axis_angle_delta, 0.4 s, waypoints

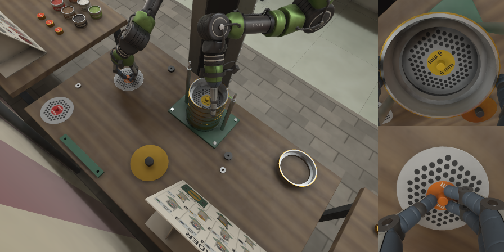R 241 -298 19, 0 0 -100, -34 94 0, 9, tips 0 -14 145, 12 12 147, -12 13 147. L 297 76 167, 0 1 -100, 87 49 0, 126, tips 0 81 142, 12 -80 143, -12 -80 143. Base. Camera 788 147 851, -45 -12 -89, -35 93 6

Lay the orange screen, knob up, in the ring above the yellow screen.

right position: 0.0 0.0 0.0; gripper: 0.0; thumb: 0.0 0.3 0.0; index: 0.0 -0.6 0.0; middle: 0.0 -0.7 0.0
left position: 0.0 0.0 0.8; thumb: 0.0 0.5 -0.4; index: 0.0 -0.4 -0.2; middle: 0.0 -0.5 -0.3
base: 0.0 0.0 0.0
